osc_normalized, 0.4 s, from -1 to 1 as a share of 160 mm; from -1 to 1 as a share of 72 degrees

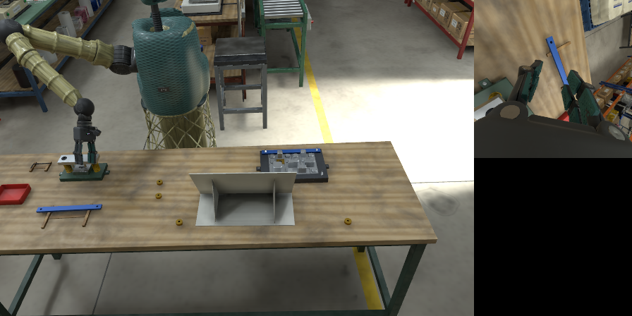R 657 -302 192, 54 -7 -84, 64 -61 46, 48. Base. Camera 1988 427 1276, -77 -3 -64, 1 100 -5

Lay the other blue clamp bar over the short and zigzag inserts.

[0.204, -0.048, -0.010, -0.032, 0.062, 0.066, 0.15, 0.000, 0.000, 0.001]
